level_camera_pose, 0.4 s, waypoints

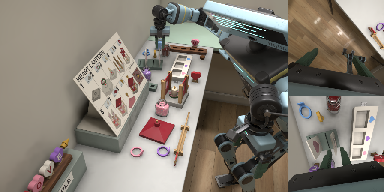R 76 743 1442, 1 100 0, 99 -1 -11, 27. L 282 621 494, 0 100 0, -22 0 97, 110. Base. Camera 889, -2 61 79, 100 3 0
R519686611501600500599499489027 L570655374500600500478500597110 B500500500

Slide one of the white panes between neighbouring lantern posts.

R519686612501600500599499489027
